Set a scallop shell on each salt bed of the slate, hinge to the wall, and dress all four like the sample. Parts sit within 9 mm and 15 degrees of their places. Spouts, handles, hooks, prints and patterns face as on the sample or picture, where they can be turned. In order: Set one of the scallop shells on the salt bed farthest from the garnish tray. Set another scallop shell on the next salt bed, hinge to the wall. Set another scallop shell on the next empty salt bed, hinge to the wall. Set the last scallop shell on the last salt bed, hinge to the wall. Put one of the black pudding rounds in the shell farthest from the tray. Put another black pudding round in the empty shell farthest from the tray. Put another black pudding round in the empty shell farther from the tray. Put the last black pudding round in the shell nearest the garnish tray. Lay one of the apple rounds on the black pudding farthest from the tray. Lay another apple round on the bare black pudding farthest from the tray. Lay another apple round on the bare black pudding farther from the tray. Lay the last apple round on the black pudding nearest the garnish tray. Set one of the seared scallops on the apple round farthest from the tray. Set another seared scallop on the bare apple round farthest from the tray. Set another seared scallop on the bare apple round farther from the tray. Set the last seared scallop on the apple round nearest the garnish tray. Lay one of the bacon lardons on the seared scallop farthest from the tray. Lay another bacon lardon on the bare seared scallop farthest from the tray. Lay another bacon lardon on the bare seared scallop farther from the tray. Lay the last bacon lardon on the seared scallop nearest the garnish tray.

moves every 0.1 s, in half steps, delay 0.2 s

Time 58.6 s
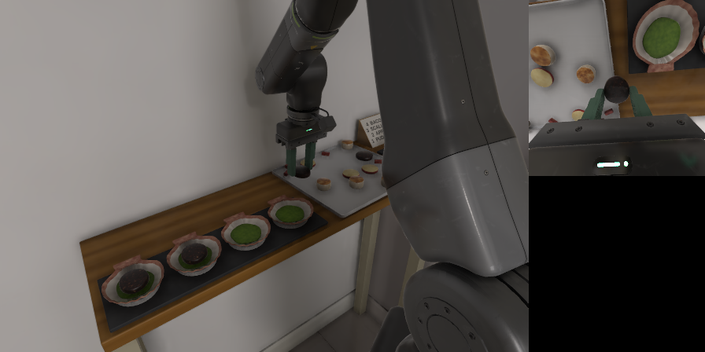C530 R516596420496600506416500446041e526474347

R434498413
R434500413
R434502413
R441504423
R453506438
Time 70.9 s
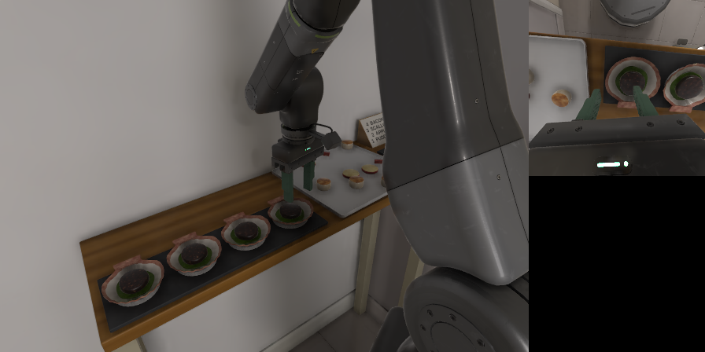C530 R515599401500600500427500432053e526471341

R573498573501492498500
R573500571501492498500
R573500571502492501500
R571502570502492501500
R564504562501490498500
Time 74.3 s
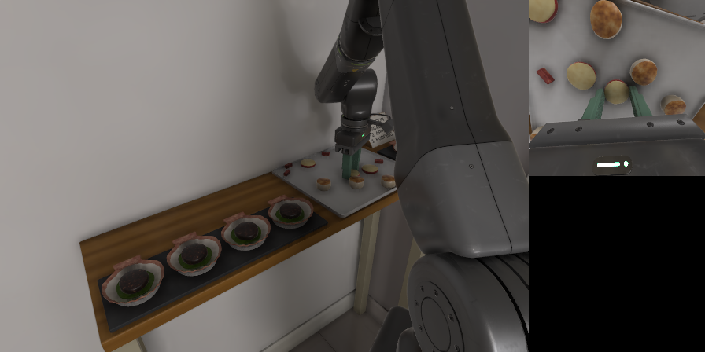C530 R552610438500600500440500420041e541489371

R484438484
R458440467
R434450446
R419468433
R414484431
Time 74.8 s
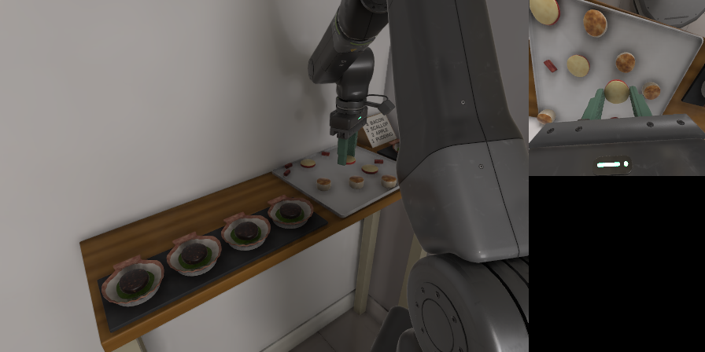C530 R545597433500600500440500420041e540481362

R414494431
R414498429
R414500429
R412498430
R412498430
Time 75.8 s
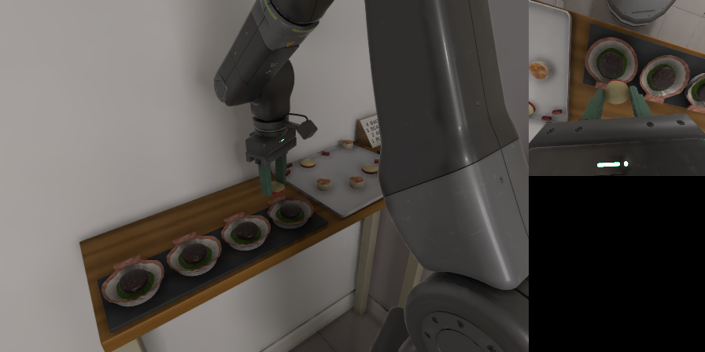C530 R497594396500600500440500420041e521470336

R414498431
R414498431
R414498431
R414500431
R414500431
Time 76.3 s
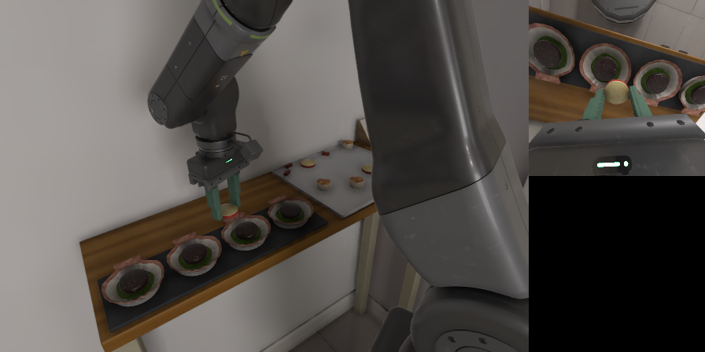C530 R473594377500600500440500420041e513469326

R414498431
R414498431
R415502433
R427506442
R442508453
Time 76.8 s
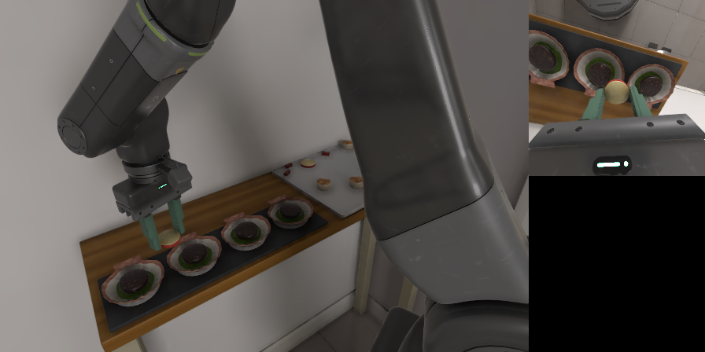C530 R449594358500600500440500420041e503471317

R460510468
R477510480
R492506491
hold
hold
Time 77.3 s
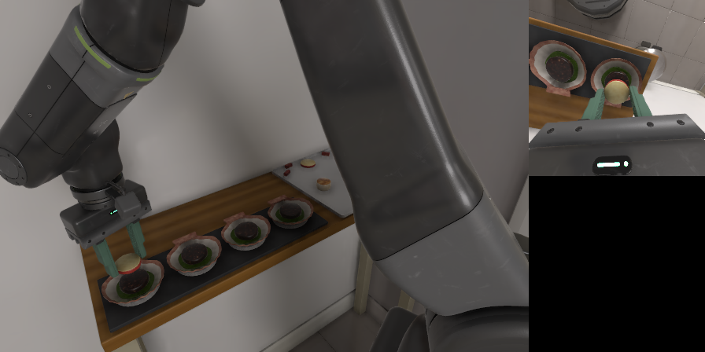C530 R437597348500600500440500420041e494474313

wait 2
R502500501
R504500501
R504498501
R504498501
hold
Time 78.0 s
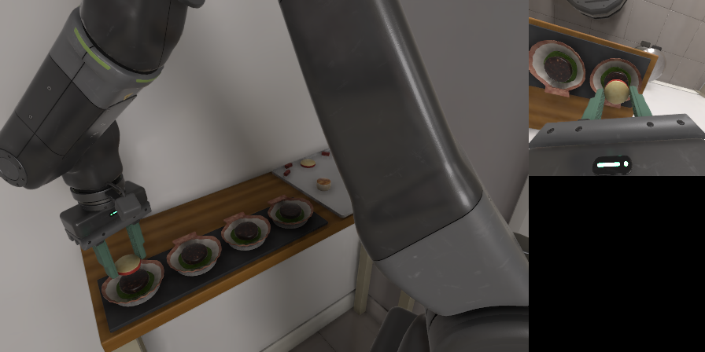C530 R437597349500600500440500420041e494474313

hold
R503512499
R503524499
R502528501
R502524501
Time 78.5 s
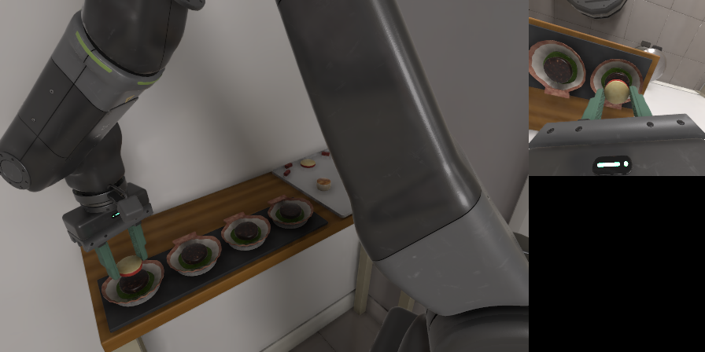C530 R437599349500600500440500420041e494475314

R503514499
R503508499500500500513
hold
hold
hold
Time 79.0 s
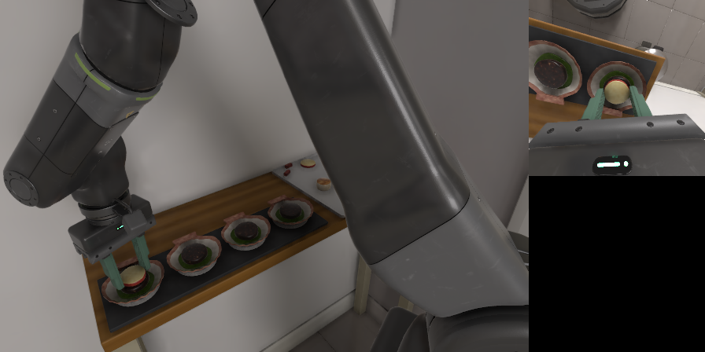C530 R437604349500600500440500420041e490477315

hold
hold
R503496499
R503486499
R506476502
R524474517
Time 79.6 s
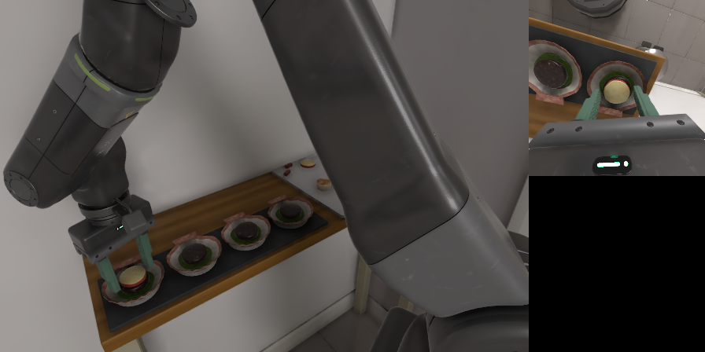C530 R437604349500600500440500420054e490477315

R545476534
R570484549500502500500
R584492558500504500500
R588496563500506500500
R588496563501508498500
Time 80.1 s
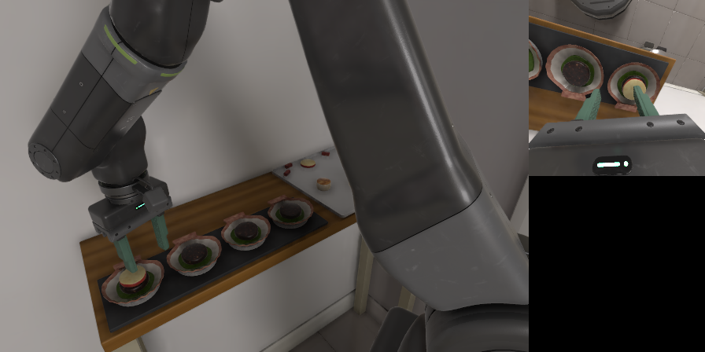C530 R446598355500600500439500421054e498473317

R588498563501508498500
R588500563502506501500
R588500563502506501500
R589498562501506498500
R589498562501506498500
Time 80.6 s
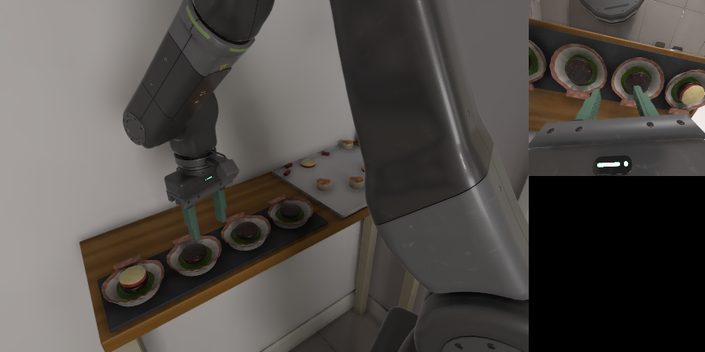C530 R470598373499600500434499425054e509470325

R589500562501508498500
R588500563500508500500
R586498563500506500500
R586498563503506499500
R586500563503508499500
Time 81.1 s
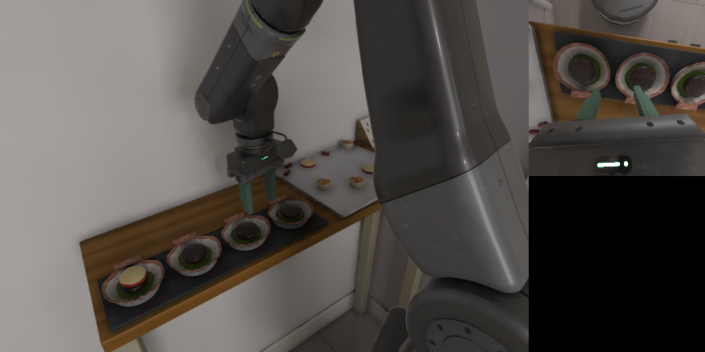C530 R494598390499600499429499429054e518470334

R586500563501508498500
R586498563501506498500
R587498561501506498500
R587498561500508500500
R587498561500508500500
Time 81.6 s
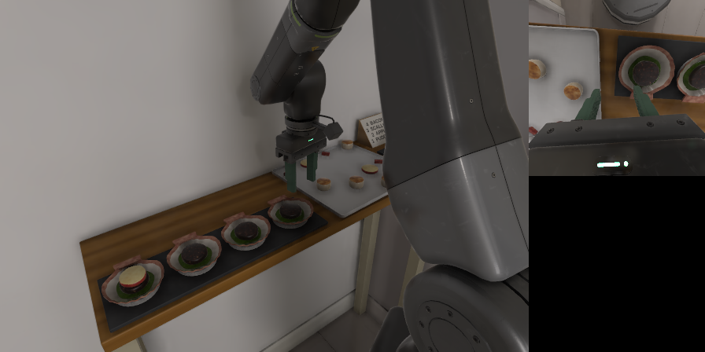C530 R518598408500600499425499434054e527472345

R587498561503506499500
R587500561503506499500
R587498561501506498500
R587500561501508498500
R583502560500508500500
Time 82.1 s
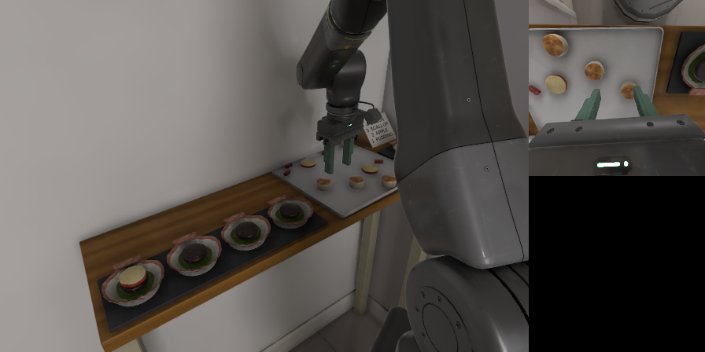C530 R542598426500600500421500439054e537478356

R573506552502506501500
R560508541503506499500
R539510528501506498500
R522512516500504500500
R509508505
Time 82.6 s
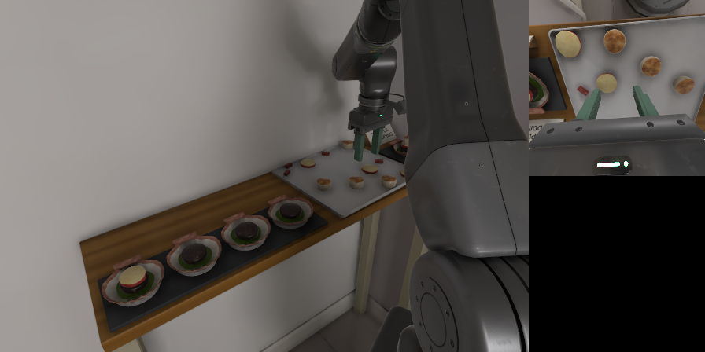C530 R562599440499600500418499443054e547486368

R503502499
hold
hold
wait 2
R497498495
R497498495500502500500
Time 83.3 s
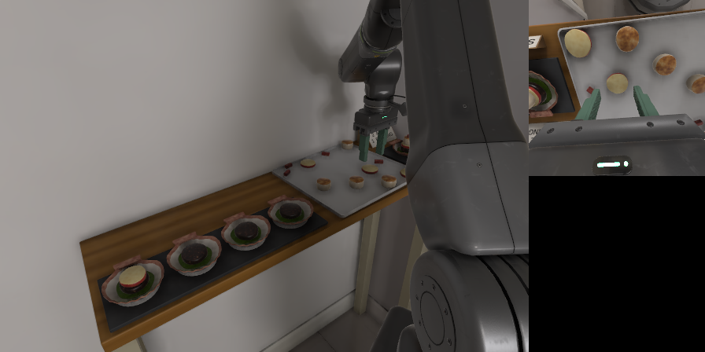C530 R566601443500600500416500446054e549488370

hold
hold
R501516498
R501532498
R501538498
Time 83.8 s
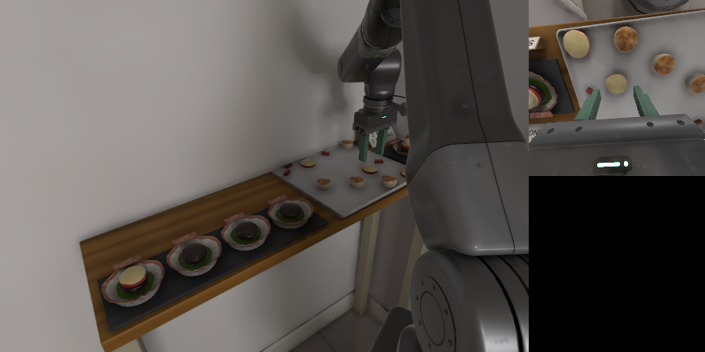C530 R566601443500600500416499446054e549488370

R501532498
R499522496
R499512497
hold
R501500498
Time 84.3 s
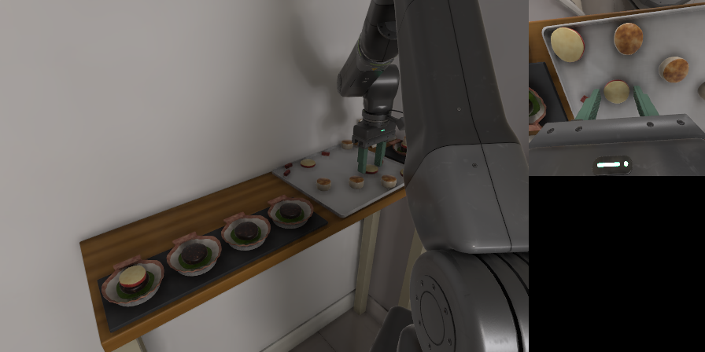C530 R566610443500600500416499446054e549492374

R501498498500500500486
hold
hold
hold
hold
hold
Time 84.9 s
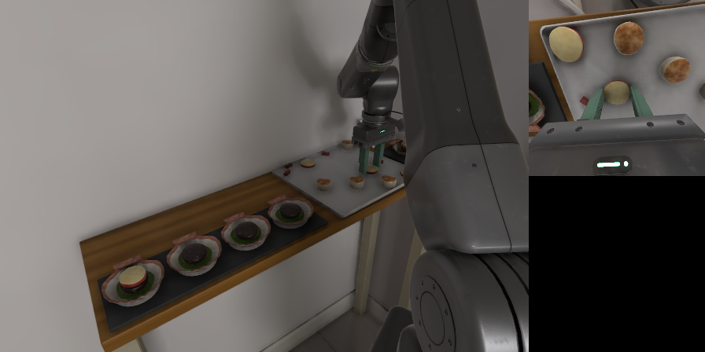C530 R566611443500600499416499446042e549492374

hold
R501486498
R499470497
R494452492
R484438484
R458438467
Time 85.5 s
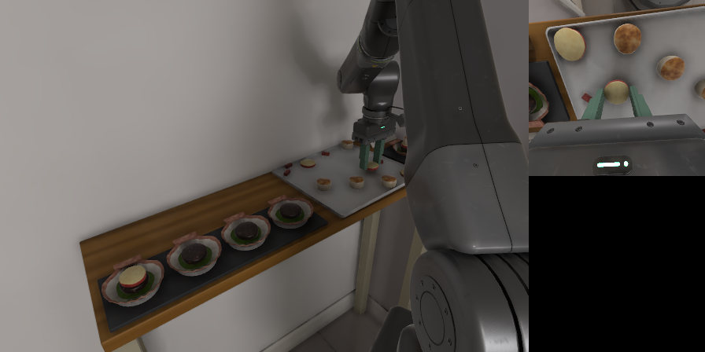C530 R566607443500600499416499446041e549491373

R433448448
R418468437
R415486433
R413496433
R411498432500500500500
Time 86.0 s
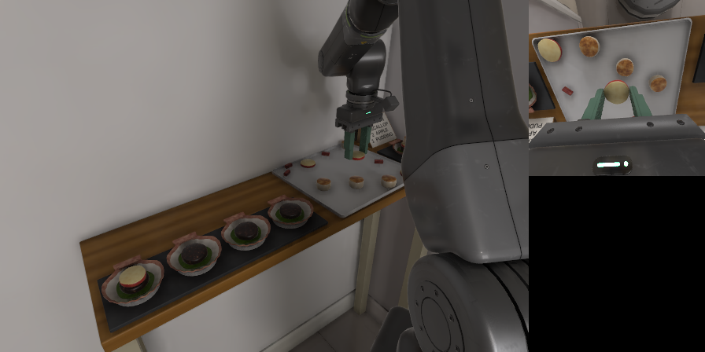C530 R550594431500600500416500446041e542479360

R411498432
R414498431
R414498431
R413498433
R413498433
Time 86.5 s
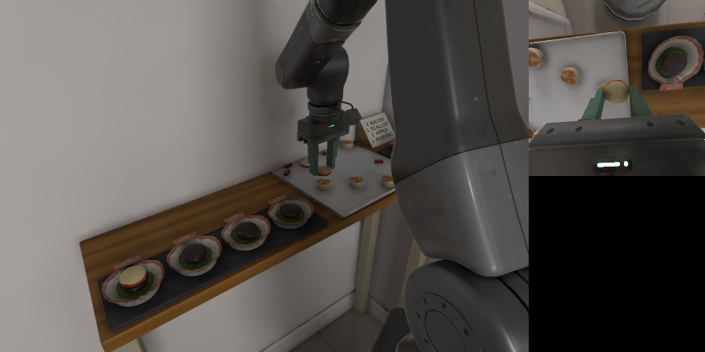C530 R526594413500600500416500446041e532472347

R413498433
R414498431
R414498431
R413500433
R413500433
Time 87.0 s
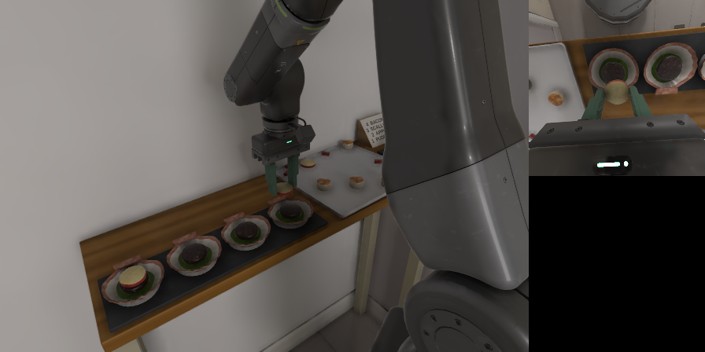C530 R502594395500600500416500446041e523469335

R413498433
R413498433
R413500433
R415502433
R424504443
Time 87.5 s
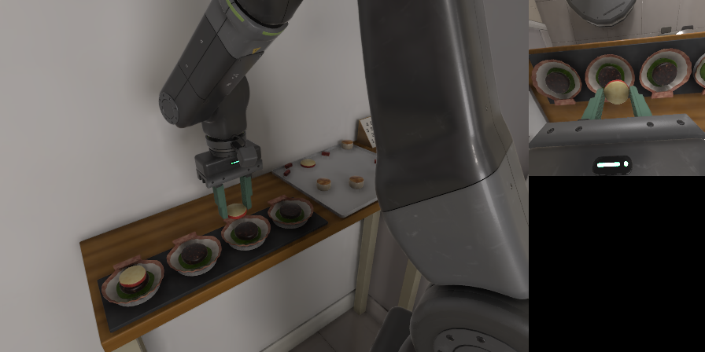C530 R478594377500600500416500446041e515468325

R439508454
R460512470
R477512482
R491506490
hold
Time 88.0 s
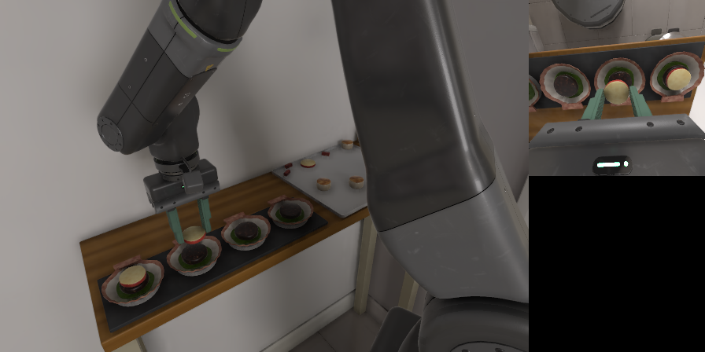C530 R461596364500600500416500446041e507469320

hold
hold
hold
hold
R504500501
hold
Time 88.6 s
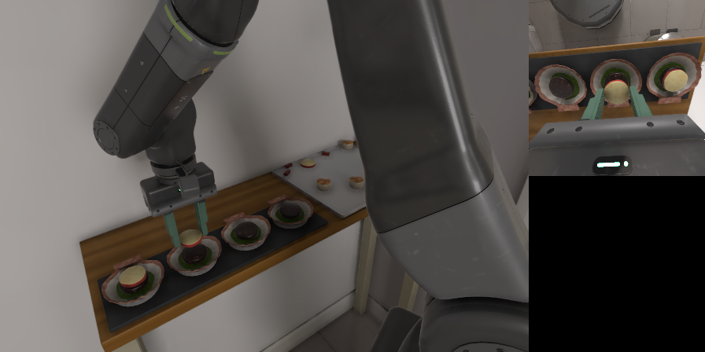C530 R460597364500600500416500446041e505470320

hold
hold
R503512499
R503524499
R502528501
R502524501
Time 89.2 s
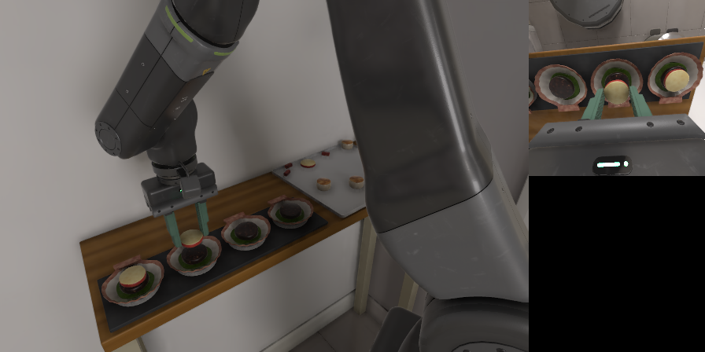C530 R461598364500600500416500446041e505470320

R501516498
R501508498500500500513
hold
hold
hold
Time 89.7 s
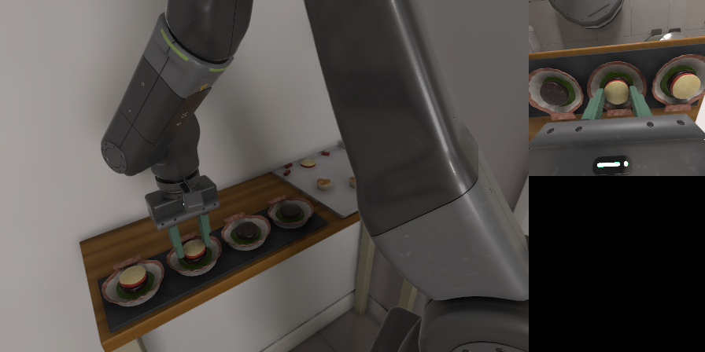C530 R461604364500600500416500446041e501473322

hold
hold
hold
R503486499
R506474502
R518472521
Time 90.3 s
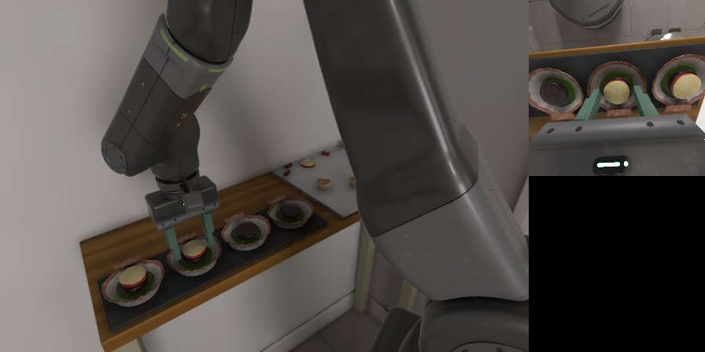C530 R461604364500600500416500446054e501473322

R533478545
R549486567502500501500
R559492581
R563496589504500501500
R563498589505500504500
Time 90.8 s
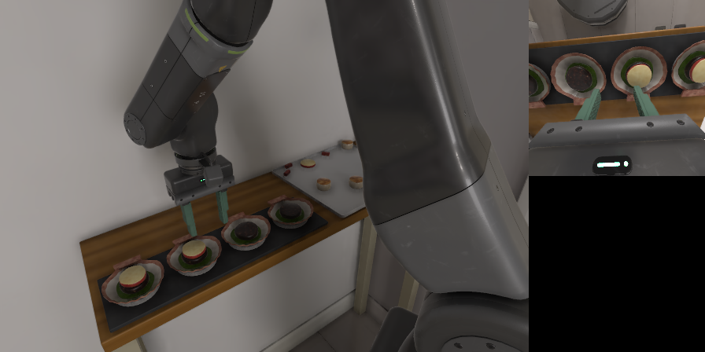C530 R469598375500600500416500446054e507471325

R564498587505500504500
R564498587506500502500
R561500588506500502500
R561498588506500502500
R564498587506500502500
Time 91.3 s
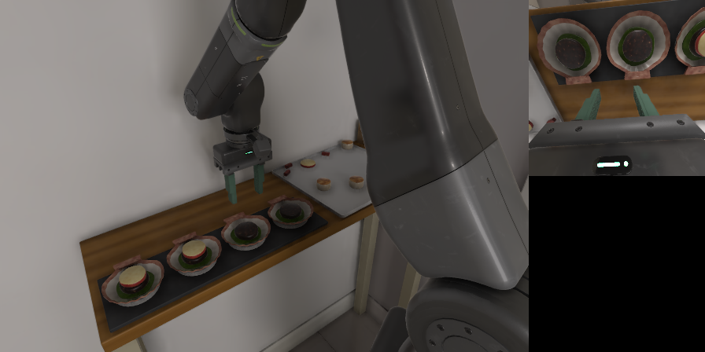C530 R486598400497600504416499446054e514473337

R564498587506500502500
R562500586506500502500
R562498586506500502500
R562498586
R562498586506500502500
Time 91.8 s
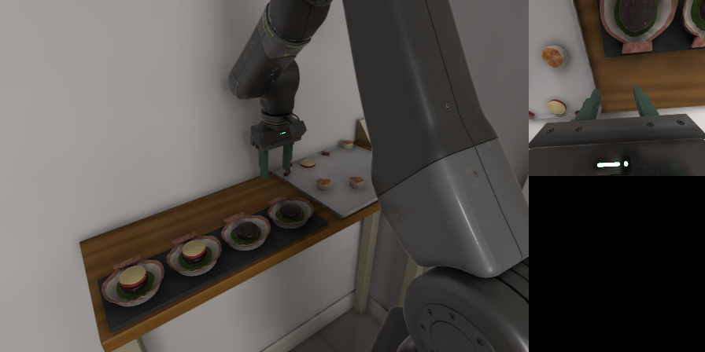C530 R501598422495600508416499446054e520477350

R562500586506500502500
R561500584506500502500
R553504575506500502500
R543506559505500504500
R529510539
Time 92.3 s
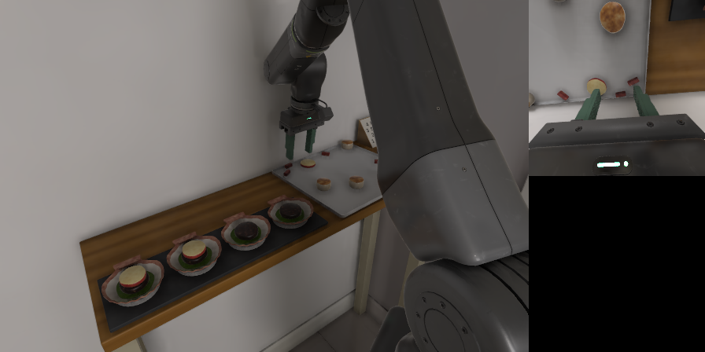C530 R520598449492599512416500446054e528485365

R516512522504500501500
R506508508
hold
hold
hold
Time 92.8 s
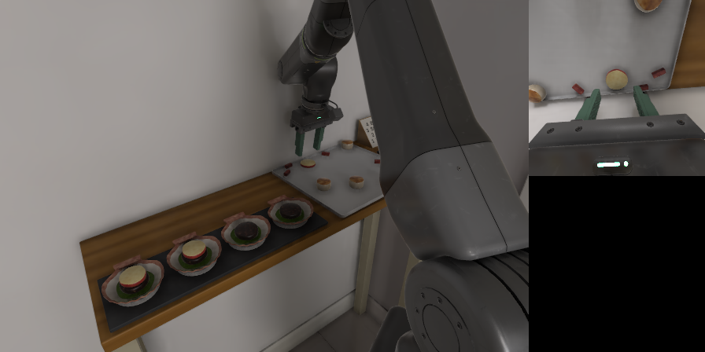C530 R525601457491599514416500446054e531491371

hold
R499496496
hold
hold
R499498497
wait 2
R501514498
R501530498
R501538498
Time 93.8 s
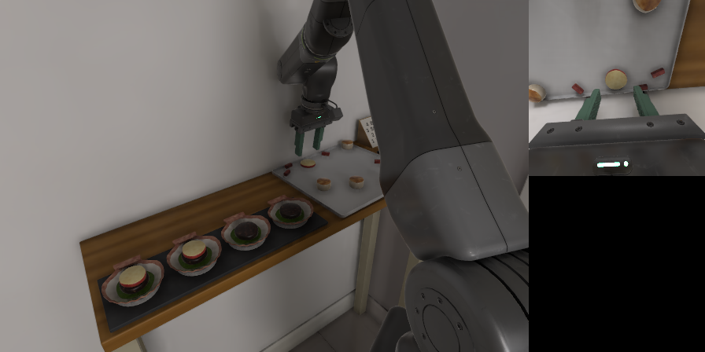C530 R525601457491599514416500446054e531491371

R501534496
R501522496
R499512496
hold
R501500498
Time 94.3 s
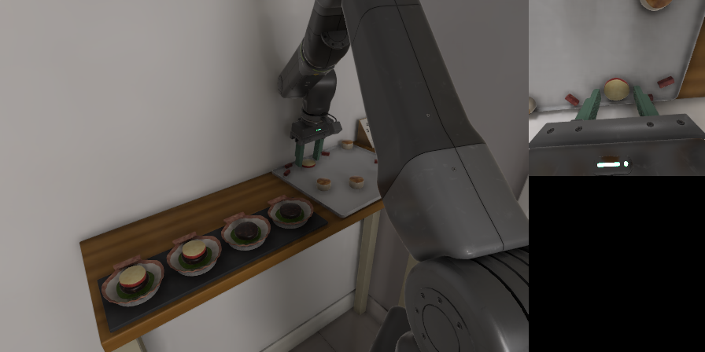C530 R525610457491599514416500446054e530494375

R501498498500500500486
hold
hold
hold
R501496498
R501486498
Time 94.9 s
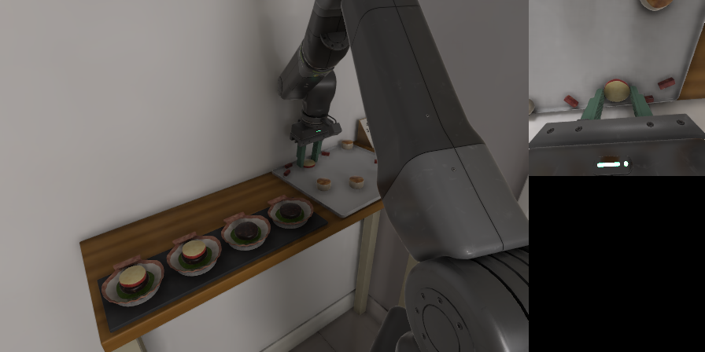C530 R525610457491599514416500446042e530495375

R499470496
R497450491
R492438480
R477440454
R464450431
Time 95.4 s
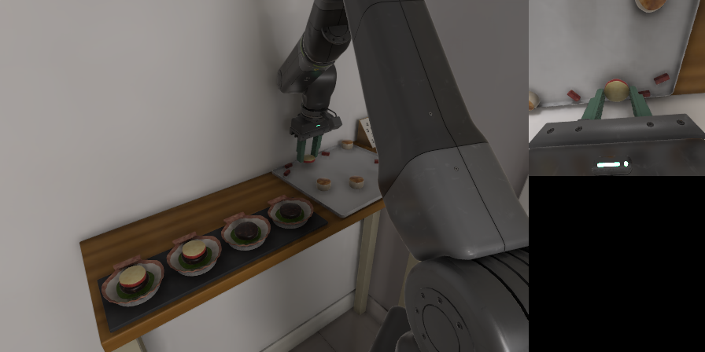C530 R525604456491599514416500446041e530492372

R457466416
R454482411
R454494411
R454498411
R453498408
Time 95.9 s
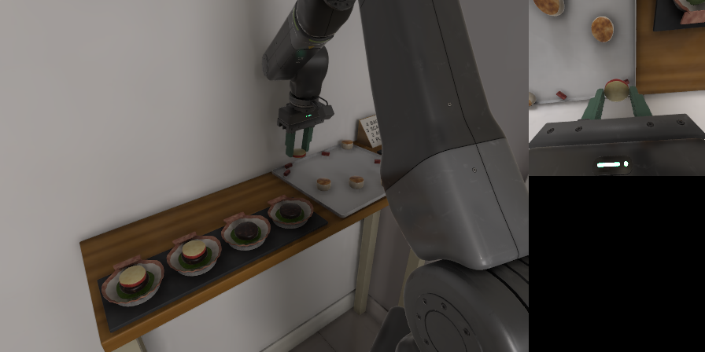C530 R515593438491599514416500446041e528479356

R453498408
R453498408
R453498408
R455498409
R455498409
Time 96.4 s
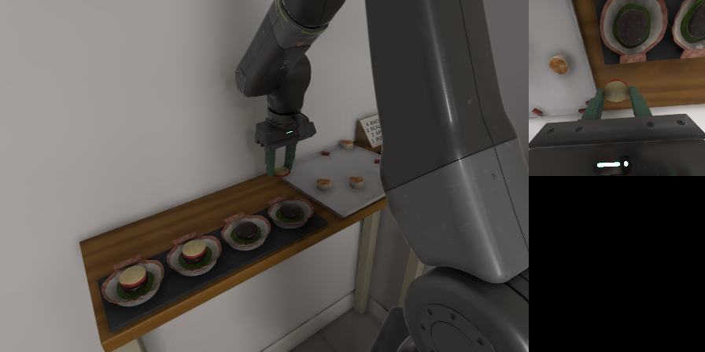C530 R502593414491599514416500446041e524471341

R452500410
R453502413
R461506421
R469508437
R479510457
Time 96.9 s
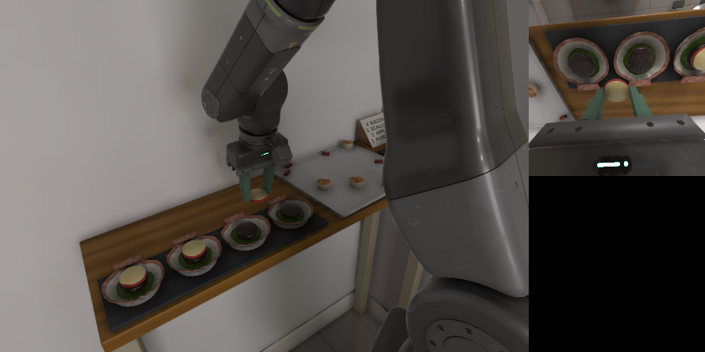C530 R489594390491599514416500446041e521466326

R487512475
R496508488
hold
hold
hold
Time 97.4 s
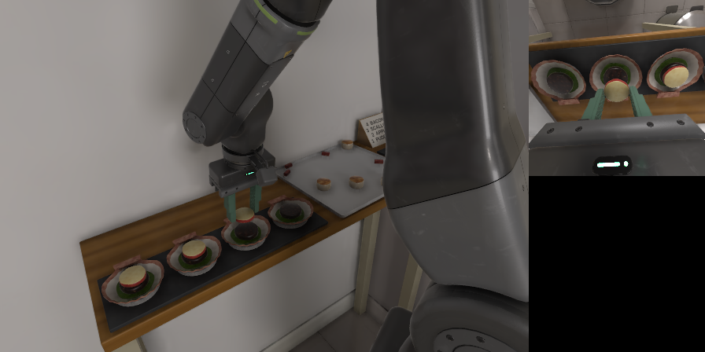C530 R484596379491599514416500446041e519466322

hold
hold
R502500501
hold
R502500501
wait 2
R501512498
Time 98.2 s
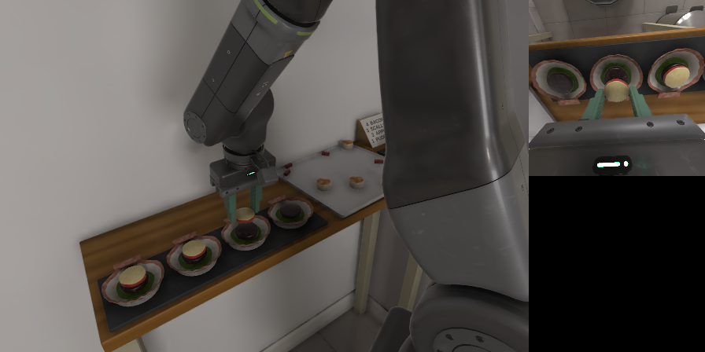C530 R484596379491599514416500446041e519466322

R501526498
R501528498
R500524500
R501516498
R500508500502500501513
hold
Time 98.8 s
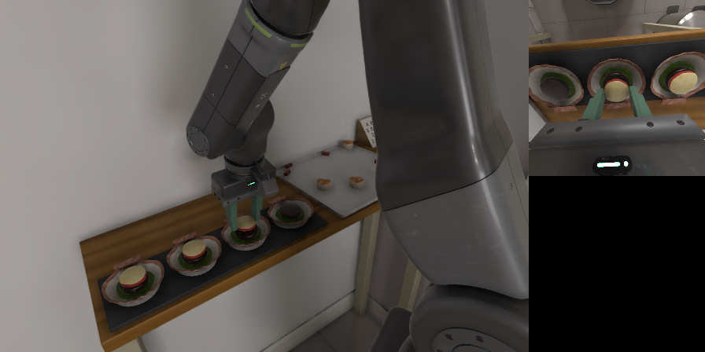C530 R484602379491599514416500446041e515468326

R501500498
hold
hold
hold
R503498499
